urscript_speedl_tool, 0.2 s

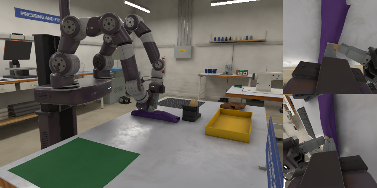R 51 271 1000, 37 64 67, -32 77 -56, 2. L 72 266 1043, -10 98 -15, -48 -18 -86, 0. Base. Camera 1195, 0 19 98, 100 0 0

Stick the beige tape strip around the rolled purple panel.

speedl(in_tool([0.000, -0.002, 0.003, 0.00, 0.00, 0.00]), a=5) # right
rq_move(255) # right
speedl(in_tool([0.001, -0.001, 0.044, 0.00, 0.00, 0.00]), a=5) # left
rq_move(255) # left
set_base([0.000, 0.000, 0.00])
